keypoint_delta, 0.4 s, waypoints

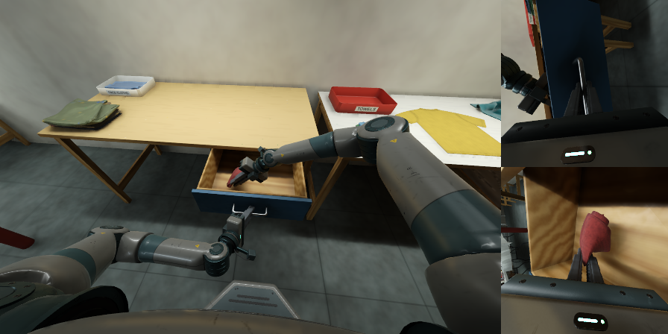R -80 658 483, -67 74 7, 74 67 -8, 9. L 2 657 334, 39 44 81, -4 89 -46, 12. Base. Head 5 48. Camera 1354, 0 75 67, 100 0 0

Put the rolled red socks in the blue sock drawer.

R509508499502503500495497501 L498499497501489505500510495
